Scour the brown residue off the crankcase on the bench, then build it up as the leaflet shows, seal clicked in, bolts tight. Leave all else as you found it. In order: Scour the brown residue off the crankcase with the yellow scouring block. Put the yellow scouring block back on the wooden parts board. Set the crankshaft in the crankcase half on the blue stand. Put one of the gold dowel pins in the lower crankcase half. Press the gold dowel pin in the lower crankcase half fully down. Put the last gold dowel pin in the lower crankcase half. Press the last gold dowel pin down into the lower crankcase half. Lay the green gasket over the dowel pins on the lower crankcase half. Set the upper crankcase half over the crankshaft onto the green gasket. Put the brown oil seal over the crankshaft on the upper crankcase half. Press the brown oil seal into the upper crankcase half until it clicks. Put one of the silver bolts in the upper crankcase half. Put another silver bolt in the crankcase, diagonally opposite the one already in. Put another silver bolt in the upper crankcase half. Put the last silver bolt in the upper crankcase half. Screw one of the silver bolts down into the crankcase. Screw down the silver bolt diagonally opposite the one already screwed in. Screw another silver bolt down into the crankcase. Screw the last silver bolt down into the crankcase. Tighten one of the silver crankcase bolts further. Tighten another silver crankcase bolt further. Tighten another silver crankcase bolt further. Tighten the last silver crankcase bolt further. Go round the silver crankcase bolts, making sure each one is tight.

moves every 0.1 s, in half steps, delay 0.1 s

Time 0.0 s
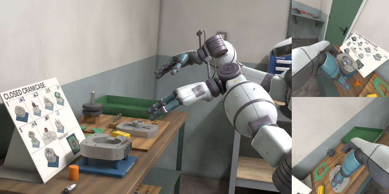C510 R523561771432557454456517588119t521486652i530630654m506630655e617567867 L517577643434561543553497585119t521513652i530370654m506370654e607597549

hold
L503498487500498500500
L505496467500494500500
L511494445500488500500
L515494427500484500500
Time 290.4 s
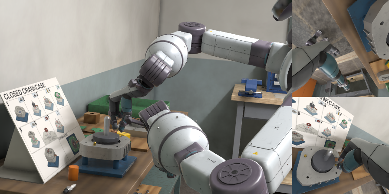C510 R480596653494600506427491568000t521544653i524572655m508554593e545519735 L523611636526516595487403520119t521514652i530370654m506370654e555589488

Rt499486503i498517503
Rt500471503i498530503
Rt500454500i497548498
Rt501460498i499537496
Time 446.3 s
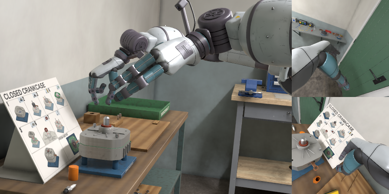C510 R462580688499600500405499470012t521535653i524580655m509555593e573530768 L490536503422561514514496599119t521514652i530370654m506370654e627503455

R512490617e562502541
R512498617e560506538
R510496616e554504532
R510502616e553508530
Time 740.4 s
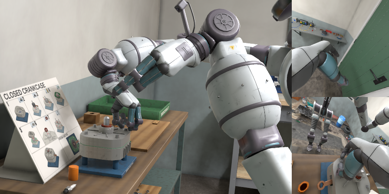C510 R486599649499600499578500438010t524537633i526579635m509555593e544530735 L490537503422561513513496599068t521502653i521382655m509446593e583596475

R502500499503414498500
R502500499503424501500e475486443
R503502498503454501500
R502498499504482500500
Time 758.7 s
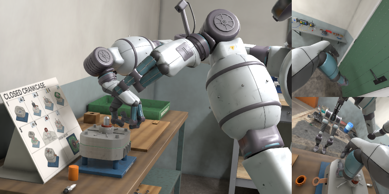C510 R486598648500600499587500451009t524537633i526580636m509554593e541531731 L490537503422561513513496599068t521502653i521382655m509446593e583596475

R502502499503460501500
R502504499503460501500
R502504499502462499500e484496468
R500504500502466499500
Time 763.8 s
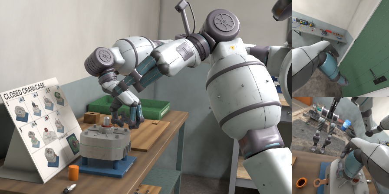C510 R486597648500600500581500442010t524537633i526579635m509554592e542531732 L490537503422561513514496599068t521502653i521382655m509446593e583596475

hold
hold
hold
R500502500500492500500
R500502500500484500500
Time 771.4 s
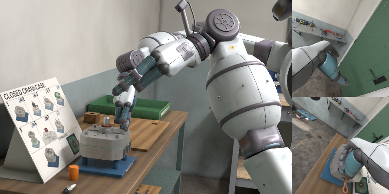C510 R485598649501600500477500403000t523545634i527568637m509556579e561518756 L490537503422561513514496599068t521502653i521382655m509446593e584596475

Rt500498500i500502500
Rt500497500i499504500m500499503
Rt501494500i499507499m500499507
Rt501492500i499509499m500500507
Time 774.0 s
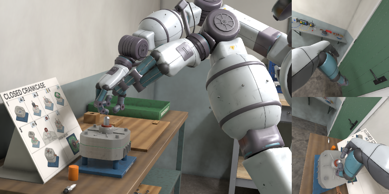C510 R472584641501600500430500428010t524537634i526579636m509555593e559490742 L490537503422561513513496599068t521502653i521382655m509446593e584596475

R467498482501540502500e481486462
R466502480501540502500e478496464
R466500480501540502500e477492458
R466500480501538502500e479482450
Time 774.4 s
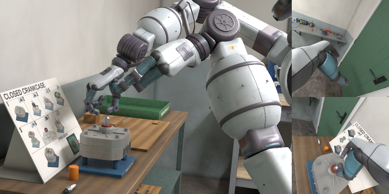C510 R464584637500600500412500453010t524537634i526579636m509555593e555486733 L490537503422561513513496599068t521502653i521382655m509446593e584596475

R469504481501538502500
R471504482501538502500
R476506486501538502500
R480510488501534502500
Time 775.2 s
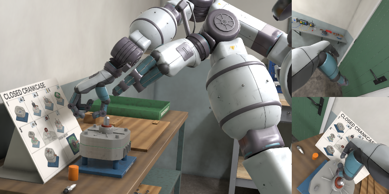C510 R455587632500600501400500495010t524537634i526579636m509555593e546485716 L490537503422561513514496599068t521502653i521382655m509446593e584596475

R495552498e481542499
R499548498
R502546499e486544508
R500536500e488550516
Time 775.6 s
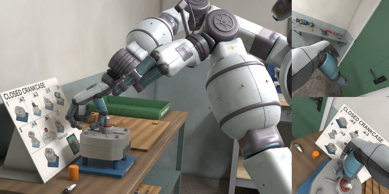C510 R454597631500600500400500496010t524537634i526579636m509555593e543493717 L490537503422561513514496599068t521502653i521382655m509446593e584596475

R500522500e492540514
hold
hold
hold
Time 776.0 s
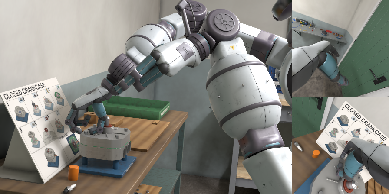C510 R453600631500600500400500496010t525537634i526579635m509555593e541500719 L490537503422561513514496599068t521502653i521382655m509446593e584596475

R503506496t500502499i500498500
R502504495t500505499i501495500
R502504495501502497500
R503504496i500496501
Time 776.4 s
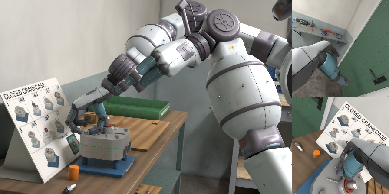C510 R453600630500600500400500496006t525540633i527577635m509555593e541500719 L490537503422561513514496599068t521502653i521382655m509446593e584596475

Ri500496501
R503504498500506500500t500502501i500496501
R503506498500534500500t499503500i500495500e486522483
R503506498502558499500t500504500i501495500
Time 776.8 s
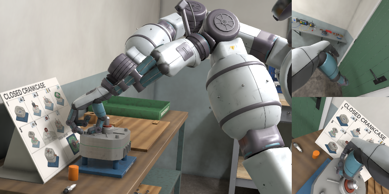C510 R453600631500600500400500501002t525542633i527573636m509555593e541500718 L490537503422561513514496599068t521502653i521382655m509446593e584596475

R503506498502548499500t500504500i501495500e482518467
Rt500504500i500495500
Rt500505500i500494500
Ri500499499
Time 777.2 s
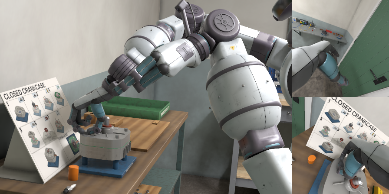C510 R454600630500600500404500527000t524543634i527571637m509555593e538503714 L490537503422561513514496599068t521502653i521382655m509446593e583596475

Rt500506499
R503510498502518499500t500507498
R503508498502550499500
R503508496502556499500i500499500
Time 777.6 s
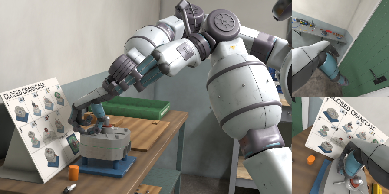C510 R454600631500600500406500535000t523545635i527572636m509555593e538503713 L490537503422561513514496599068t521502653i521382655m509446593e584596475

R501506497502534499500t501506499i500499500e489500463
R501506497t502505497i501494498m499499498
Rt503511494i502489494m500499496
Rt503515490i503484491
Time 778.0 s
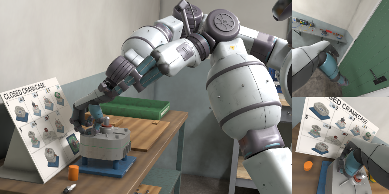C510 R454600631499600501416499554000t524548634i527572635m509555593e536504706 L490537503422561513514496599068t521502653i521382655m509446593e583596475

Rm500500496
R501504497499500498500t503516491m500500497
Rt502511493i500489494m500500499
Rt501500498i498498498m500500503
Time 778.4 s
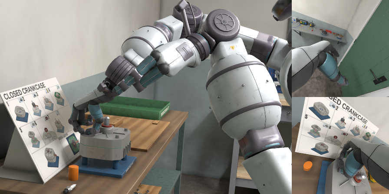C510 R454600631500600501416499554000t524548633i530571635m509555588e535504706 L490537503422561513514496599068t521502653i521382655m509446593e584596475

Rt501491500i498507501m500500505
Rt501490500i498508501
R502502499t500491501i497509502
Ri498507502
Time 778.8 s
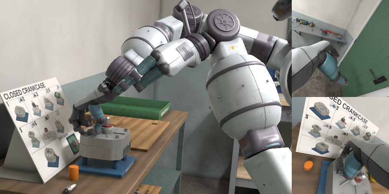C510 R454600630500600501416499554005t524540633i527576634m509555592e535504706 L490537503422561513514496599068t521502653i521382655m509446593e584596475

Rt500498501i498505502
Ri498504501
hold
Ri500500501
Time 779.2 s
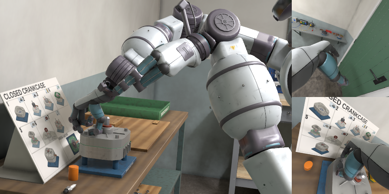C510 R454600630500600500416500554011t524537633i526582635m509554592e535504706 L490537503422561513514496599068t521502653i521382655m509446593e584596475

Rt500501500i500499500
Rt500506498i501495498m500500499
Rt501510496i502491496m500499496
R502496499
R500476500t500500499i500499500m500500499
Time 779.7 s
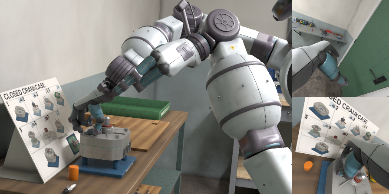C510 R454601630500600500416500554005t524541632i527578633m509554591e535504706 L490537503422561513514496599068t521502653i521382655m509446593e584596475

R500456500t499491502i498507503m500500503
R500446500t499488503i498509503e510468501
R500448500i499507502
R499458498
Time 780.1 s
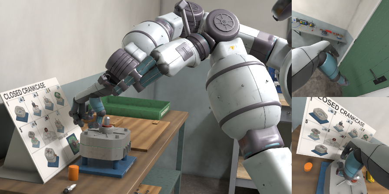C510 R454594630500600501416500554010t524537632i526580634m509554592e537500707 L490537503422561513514496599068t521502653i521382655m509446593e584596475

R500472500
hold
hold
hold
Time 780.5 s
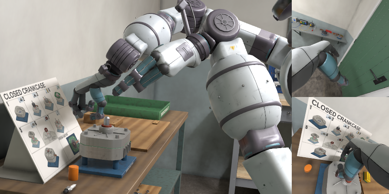C510 R454587630500600501416500554015t524533633i526584635m509554592e538497707 L490537503422561513514496599068t521502653i521382655m509446593e584596475

hold
R499486507500498500500t500501500i500499500
R502476515500494500500t500504500i500496500
R503476517500482500500t500504499i500496499
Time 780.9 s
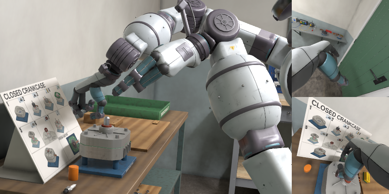C510 R454586631500600501415500553015t524533633i526583635m509554592e538497708 L490537503422561513514496599068t521502653i521382655m509446593e584596475

R504490511500472500500t500500501i500499500e517492539
R500496509500464500500t500499500i500499500e518494540
R499498507497460499500t501504498i501494498m500500499e518500545
R500500509497458499500t500499500i500499500m500501501
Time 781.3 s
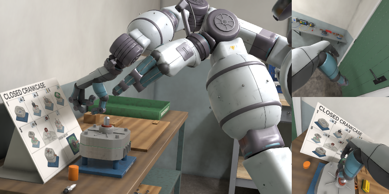C510 R455583633500600501406500535012t524535633i526580635m509554592e541495714 L490537503422561513514496599068t521502653i521382655m509446593e584596475

R501498511498460501500t500501500i500499500
R503500514500460500500i500502501
R503500514498460501500i500501501e520512548
R502500515497458499500e518514545
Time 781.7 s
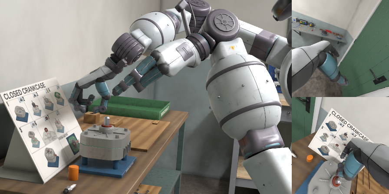C510 R455583636500600501400500507010t524537633i526579635m509555593e545497724 L490537503422561513514496599068t521502653i521382655m509446593e584596475

R502500515497458499500e520512544
R500498516497460499500e519516542
R502502515497460499500
R502500515500460500500
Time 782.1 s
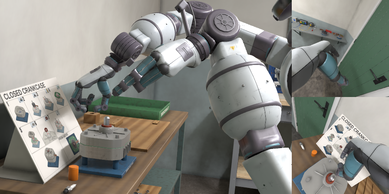C510 R455583639500600500403500478010t524537633i526579635m509555593e549499733 L490537503422561513514496599068t521502653i521382655m509446593e584596475

R503500517500460500500
R503500517497458499500
R503500517497458499500e509534529
R502502515500460500500e505534522
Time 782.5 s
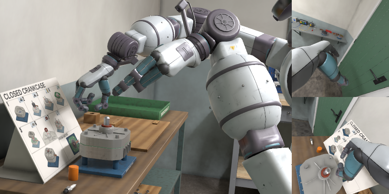C510 R456583642500600500413500450010t524537633i526579635m509555593e551505740 L490537503422561513514496599068t521502653i521382655m509446593e584596475

R502500515500460500500e504536520
R502502515499458498500e504544520
R502500515499458498500
R502500515500460500500
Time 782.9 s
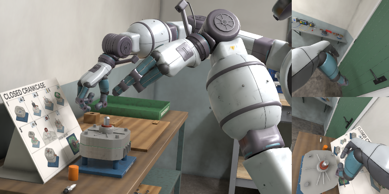C510 R456583645500600500431500428010t524537633i526579635m509555593e552512744 L490537503422561513514496599068t521502653i521382655m509446593e584596475

R502500515500460500500
R502500515500458500500
R502500515499458498500
R502502515499458498500e487536489
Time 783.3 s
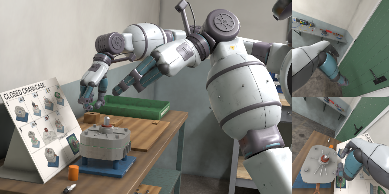C510 R457583648499600500454500411010t524537633i526579635m509555593e552522745 L490537503422561513514496599068t521502653i521382655m509446593e584596475

R501504513500460500500e484526484
R500504512500460500500e485524481
R500504512500460500500e483522477
R501506511500460500500
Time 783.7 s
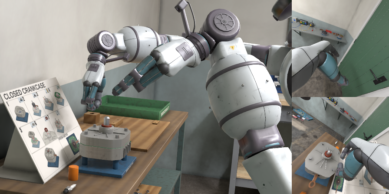C510 R457583651500600499481499402010t524537633i526579635m509555593e549528743 L490537503422561513514496599068t521502653i521382655m509446593e584596475

R500508509502462499500
R500506509502466499500
R501512506502474499500
R500524509502484499500
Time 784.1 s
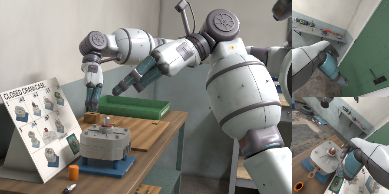C510 R457585653500600499507499400010t524537633i526579635m509555593e546533738 L490537503422561513514496599068t521502653i521382655m509446593e584596475

R501540511e498516497
R502554508e501520502
R500554504e505522504
R500548500e504524503
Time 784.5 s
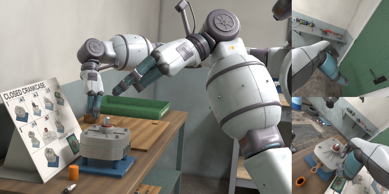C510 R458593654500600500512500401010t524537633i526579635m509555593e545536737 L490537503422561513514496599068t521502653i521382655m509446593e584596475

R500538500e503518501
R502522499
R500508500
hold
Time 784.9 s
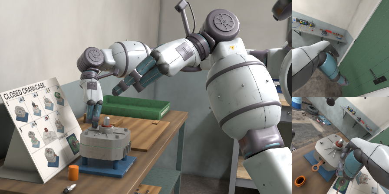C510 R458600654500600500512500401010t524537633i526579635m509555593e545540737 L490537503422561513514496599068t521502653i521382655m509446593e584596475

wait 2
R499498503t500503500i500496500
R499498503498502501500t500505500i500495500
R499500503i501495500
R501502502500502500500i501495500
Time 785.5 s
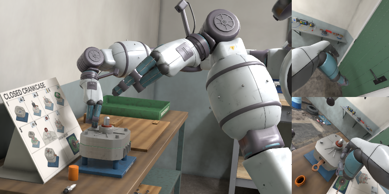C510 R458600655500600500511500401006t524539633i526576636m509555593e545540737 L490537503422561513514496599068t521502653i521382655m509446593e584596475

Rt500502501i501495500
R498500501500508500500t500502500i500495500
R499500503500534500500t500503500i500500499
R500500504500560500500t500504500e534478552
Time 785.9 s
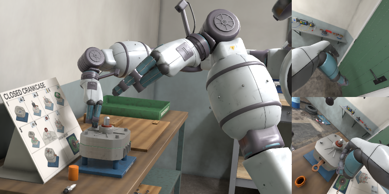C510 R458600655500600500509500400000t524542633i527571636m509555593e546540738 L490537503422561513514496599068t521502653i521382655m509446593e584596475

R500498504500548500500t500502499i501496498m500500499
R501498502498522501500t501507496i502489495m500499496
Rt502512493i503483492
Rt502514493i503483491m500500496
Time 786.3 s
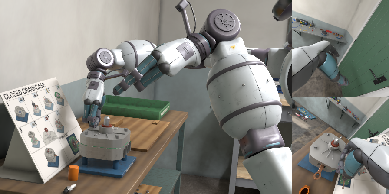C510 R458600655500600500481500402000t524545633i527572635m509555593e550537744 L490537503421561513514496599068t521502653i521382655m509446593e584596475

Rm500500496
R499502503500516500500m500500496
R502502503500546500500m500500496e519468526
R502502503500556500500m500500496
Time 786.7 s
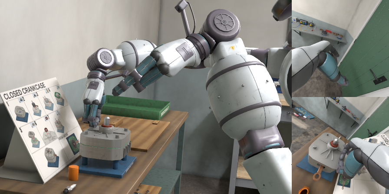C510 R457600655500600500476500403000t525545633i529570636m509554586e551537746 L490537503422561513514496599068t521502653i521382655m509446593e584596475

R502502503500536500500
R501504502m500500496
hold
hold
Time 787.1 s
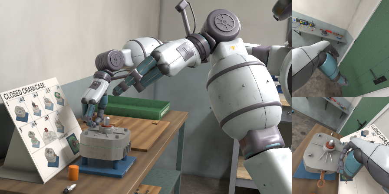C510 R457599655500600500452500412000t525545633i529570636m509554582e554531749 L490537503422561513514496599068t521502653i521382655m509446593e584596475

R501504502500524500500i502483489m500501498
R501504502500550500500e513448511
R501502502500554500500
R501502502500532500500
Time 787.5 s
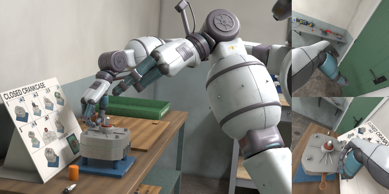C510 R457599656500600500439500421000t525545633i528570636m509555579e555527751 L490537503422561513514496599068t521502653i521382655m509446593e584596475

hold
hold
hold
R501502502500522500500
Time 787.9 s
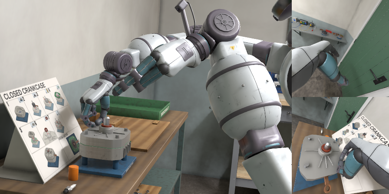C510 R458599656500600500428500430000t525545633i528570636m509555579e556522751 L490537503422561513514496599068t521502653i521382655m509446593e584596475

R501504502500546500500
R503502501500552500500e502484499
R502502499501534502500
hold
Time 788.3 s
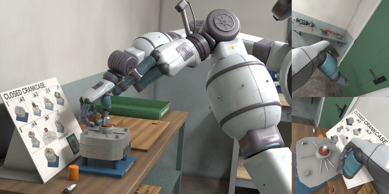C510 R458599656500600500414500449000t525545633i528570636m509555579e556518750 L490537503422561513514496599068t521502653i521382655m509446593e584596475

hold
hold
R502502499501528497500e497538504
R503502501499558498500e491564500
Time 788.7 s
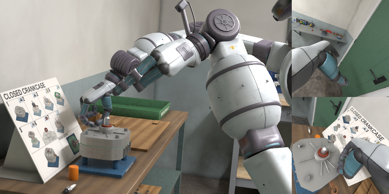C510 R458599656499600500411499454000t525545633i528570636m509555579e556518751 L490537503422561513514496599068t521502653i521382655m509446593e583596475

R501502502500552500500
R500502500501524502500
hold
hold
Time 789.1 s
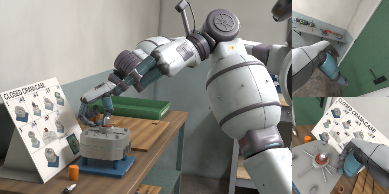C510 R458599656500600500402500481000t525545633i528570636m509555579e555526751 L490537503422561513514496599068t521502653i521382655m509446593e583596475

R500502500500534500500
R503502501500562500500
R502502499500550500500
R499502498500522500500
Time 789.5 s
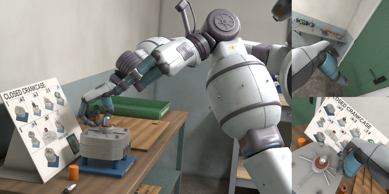C510 R458599656500600499400500502000t525545633i528570636m509555579e553526748 L490537503422561513514496599068t521502653i521382655m509446593e583596475

hold
hold
hold
R500502500502532499500e485490477
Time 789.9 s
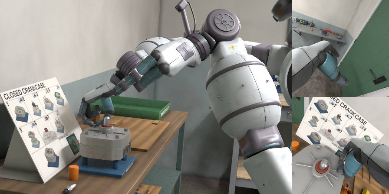C510 R458599656500600499401500512000t525545633i528570636m509555579e552527747 L490537503422561513514496599068t521502653i521382655m509446593e583596475

R502502499502560499500
R502502499502550499500
R499504498500522500500
hold
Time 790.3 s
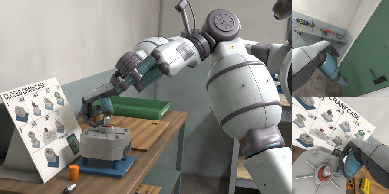C510 R459599656500600500408500538000t525545633i528569636m509555579e548526741 L490537503422561513514496599068t521502653i521382655m509446593e584596475

R500502500
hold
Rt500507496i501492495
Rt499500500i500499500
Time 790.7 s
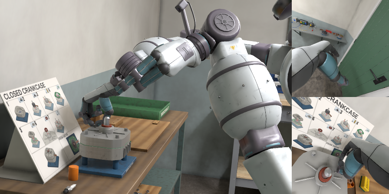C510 R459599656500600500408500540000t525545633i528569636m509555579e548526740 L490537503422561513514496599068t521502653i521382655m509446593e584596475

Rt500499500i500501500
Rt500499500
Rt500498500i500501500
Ri500502500
Rt500494500i499506499m500500501
Rt500492500i499510499m500499506
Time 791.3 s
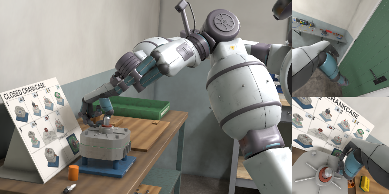C510 R459600656500600500408500540000t525543633i528572636m509555579e548526740 L490537503422561513514496599068t521502653i521382655m509446593e584596475

Rt500494501i499507500m500500507
Rt500498500m500500507
Rm499500507
Rm499500506
